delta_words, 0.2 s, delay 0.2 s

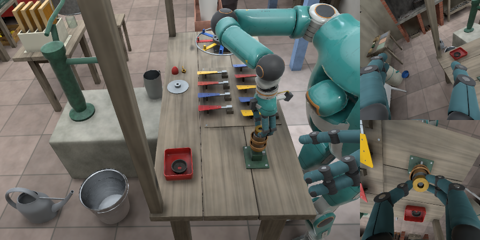R 204 680 615, 1 100 0, 25 0 -97, 24, tips 0 -21 145, 12 19 146, -12 20 146. L 185 389 279, -90 42 9, 27 39 88, 126, tips 0 75 145, 12 -74 147, -12 -74 147. Camera 1657, -6 71 70, 100 9 0

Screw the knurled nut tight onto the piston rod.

R right 1 near 1 tipaway 1 cw 50 close 15t500522491i500484494m500483494 L right 0
